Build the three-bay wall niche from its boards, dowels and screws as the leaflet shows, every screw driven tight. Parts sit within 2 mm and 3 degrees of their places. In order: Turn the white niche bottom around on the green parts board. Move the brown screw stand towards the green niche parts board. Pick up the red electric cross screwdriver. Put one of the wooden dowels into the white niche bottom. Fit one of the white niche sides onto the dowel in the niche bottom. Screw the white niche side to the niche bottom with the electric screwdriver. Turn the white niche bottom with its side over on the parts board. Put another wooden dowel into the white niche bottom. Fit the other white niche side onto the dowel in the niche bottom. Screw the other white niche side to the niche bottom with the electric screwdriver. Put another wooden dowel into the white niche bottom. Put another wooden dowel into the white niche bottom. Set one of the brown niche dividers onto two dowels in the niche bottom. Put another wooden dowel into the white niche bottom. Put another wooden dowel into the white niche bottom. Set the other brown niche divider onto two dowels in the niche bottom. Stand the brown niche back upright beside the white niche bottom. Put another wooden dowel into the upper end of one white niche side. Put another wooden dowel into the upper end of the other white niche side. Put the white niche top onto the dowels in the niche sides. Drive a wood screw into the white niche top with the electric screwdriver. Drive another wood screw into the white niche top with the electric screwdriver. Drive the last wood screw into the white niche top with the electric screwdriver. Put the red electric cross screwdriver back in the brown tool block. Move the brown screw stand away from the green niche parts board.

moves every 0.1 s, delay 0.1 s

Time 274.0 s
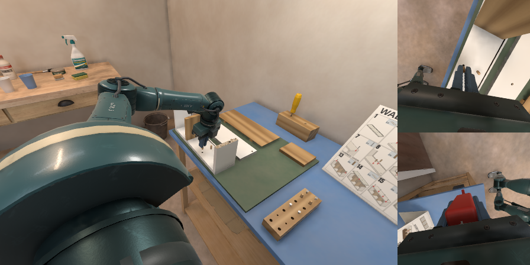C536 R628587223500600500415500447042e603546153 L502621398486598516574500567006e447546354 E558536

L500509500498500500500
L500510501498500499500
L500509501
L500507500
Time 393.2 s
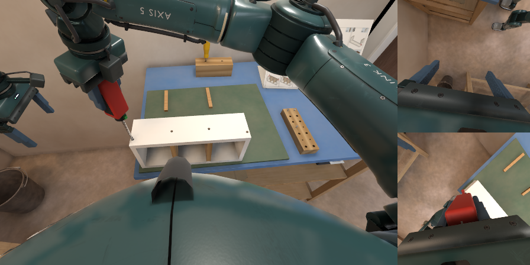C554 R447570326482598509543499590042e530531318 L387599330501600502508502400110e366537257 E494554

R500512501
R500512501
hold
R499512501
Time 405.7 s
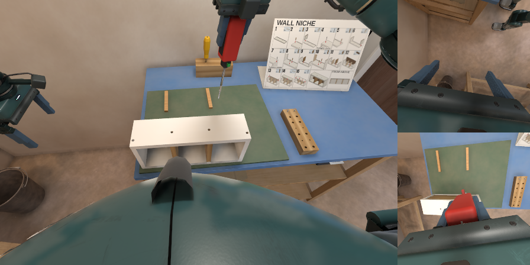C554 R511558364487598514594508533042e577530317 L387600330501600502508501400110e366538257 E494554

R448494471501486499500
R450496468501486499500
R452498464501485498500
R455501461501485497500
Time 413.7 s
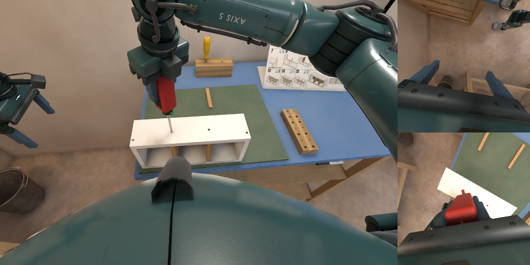C554 R475574335487598514570500572042e556535322 L387600330501600502508502400110e366538257 E494554

R500515502
hold
hold
R501515502
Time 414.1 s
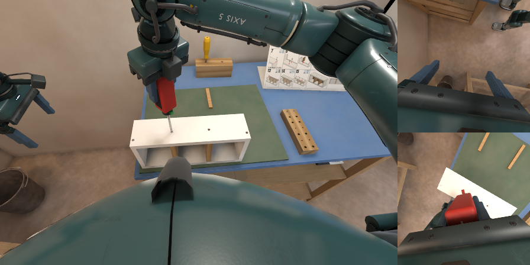C554 R475574335487598514569499572042e556535322 L387600330501600502508502400110e366538257 E494554

R501516502
hold
hold
hold
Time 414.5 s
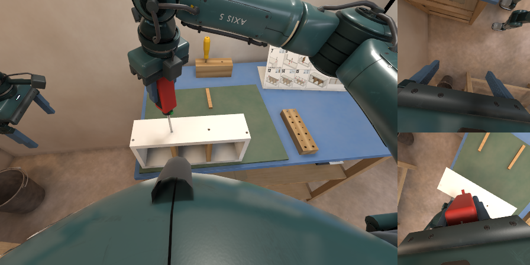C554 R475574335486598514569499573042e556536322 L387600330501600502508502400110e366538257 E494554

R500517502
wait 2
R501505502
R502493502
R509481505
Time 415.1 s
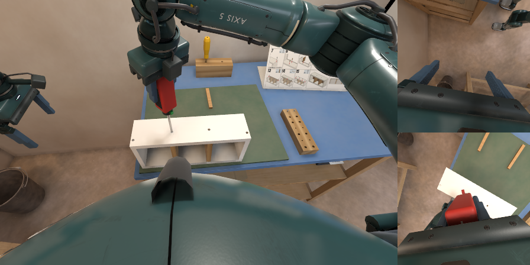C554 R475573334486598514570500571042e556535321 L387600330501600502508502400110e366538257 E494554

R520473508
R536479514
R549489520500501500500
R556496524500506500500
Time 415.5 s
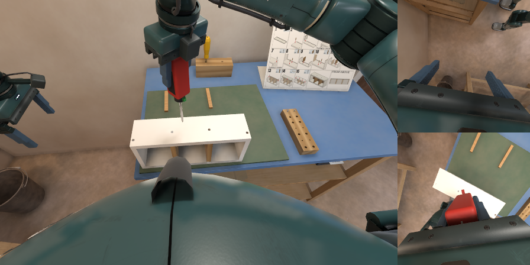C554 R487565339487598514571500570042e563531321 L387600330502600502508502400110e366538257 E494554

R558500524499512499500
R556502523498515499500
R556503523498516499500
R557505524499517499500
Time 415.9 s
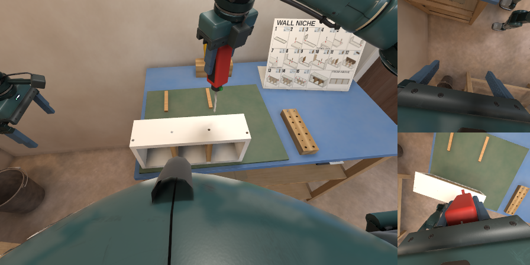C554 R511565349490598514582500557042e582533316 L387600330502600502508502400110e366538257 E494554

R557506524499518499500
R557507524499519499500
R556508523500519499500
R557510523500519499500
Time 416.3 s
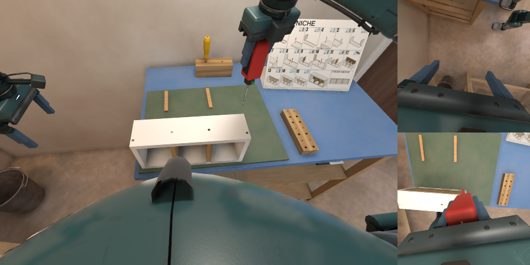C554 R539569361495599515596500529042e598535307 L387600330502600502508502400110e366538257 E494554

R557511523500520500500
R556512523500520500500
R556513523500520499500
R555515523500520499500
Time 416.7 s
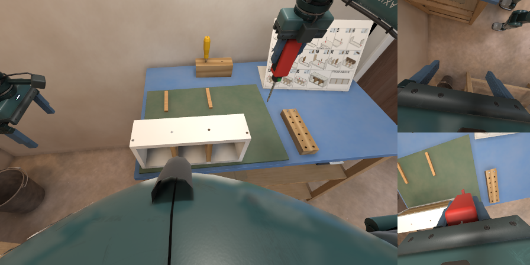C554 R563574371500599515600500500042e605536302 L387600330501600502508502400110e366538257 E494554

R554516523501519499500
R554519522502519499500
R553522521502519499500
R549527520501516500500
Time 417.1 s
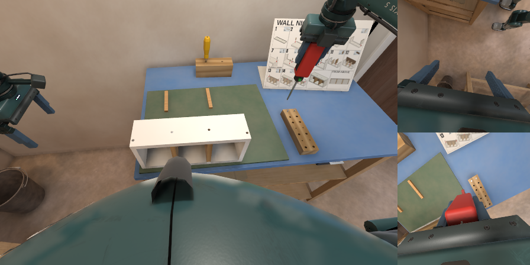C554 R584582379505599516597499474042e606538301 L387600330501600502508502400110e366538257 E494554

R544531519501513500500
R532533514501507499500
R518530508501502499500
R507518504
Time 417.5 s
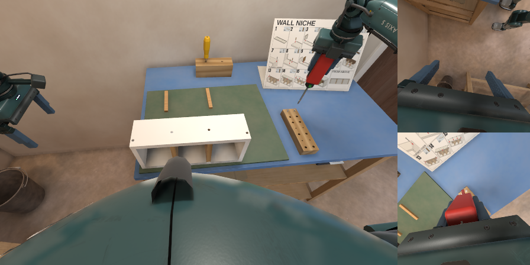C554 R602597386508598516591499459042e603543303 L387600330501600502508502400110e366538257 E494554

hold
hold
hold
R499499500
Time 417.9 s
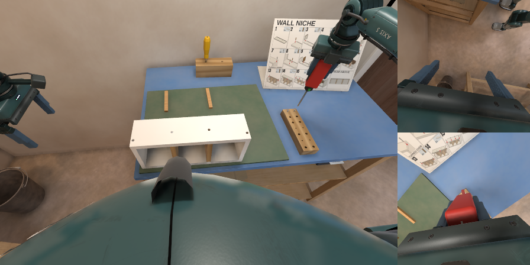C554 R602598387508598516591499459042e603543303 L387600330501600502508501400110e366538257 E494554

hold
R498501499
R497505497501500500500
R498508496502500499500
R499509497
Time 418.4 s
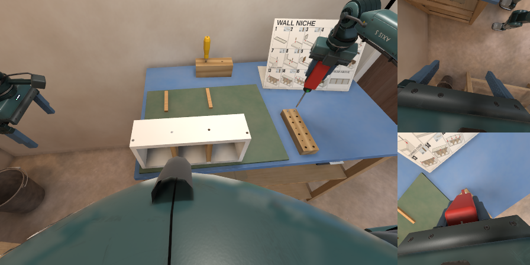C554 R601600386508598517591499460042e604545301 L387600330501600502508501400110e366538257 E494554

R499507498
R498506500
R499505500
R500505499500500500500
